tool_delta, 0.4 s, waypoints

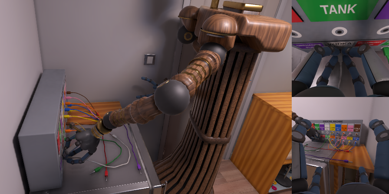R 66 654 1359, -84 -17 -51, -48 68 56, 195, tips 0 -110 179, 109 0 179, 0 109 179, -109 0 179. L -301 743 763, -70 69 -17, -64 -51 58, 19, tips 0 19 176, 16 0 175, 3 -20 177, -18 5 176. Base. Camera 810, 4 45 89, 100 -10 0

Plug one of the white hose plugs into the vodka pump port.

R500500500500500500500t500500500i500500500m500500500r500500500 L487487490498504499512t500506503i508501503m497495502r494495503 B500500500
